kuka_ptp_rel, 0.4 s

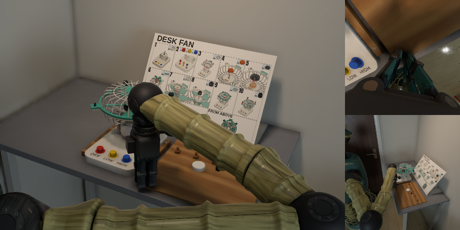R joints 127 79 68 141 -75 -94 -62, 450 -327 852, 0 0 -100, -84 -54 0, 15. Torso joints 429. Camera -397 -619 1543, 84 22 -49, 28 -96 4

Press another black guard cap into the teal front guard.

PTP_REL {A1 3.17, A2 -0.96, A3 1.76, A4 -1.42, A5 4.32, A6 -2.54, A7 -0.02}
GRIP(6.9)
